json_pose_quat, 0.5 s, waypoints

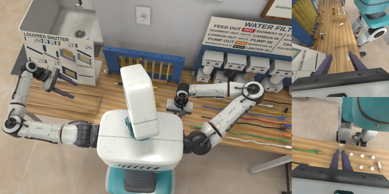R 223 -173 855, -30 3 -95, 10 100 0, 12. L 358 406 913, -6 -66 -75, -100 9 0, 70. Base. Camera -210 -33 2106, 42 2 -91, 6 -100 0
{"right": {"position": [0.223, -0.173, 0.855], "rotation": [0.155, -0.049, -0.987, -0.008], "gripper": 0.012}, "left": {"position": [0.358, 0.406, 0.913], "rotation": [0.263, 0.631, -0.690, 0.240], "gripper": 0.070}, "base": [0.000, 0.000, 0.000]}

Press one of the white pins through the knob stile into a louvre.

{"right": {"position": [0.249, -0.159, 0.936], "rotation": [0.142, -0.124, -0.982, -0.012], "gripper": 0.000}}
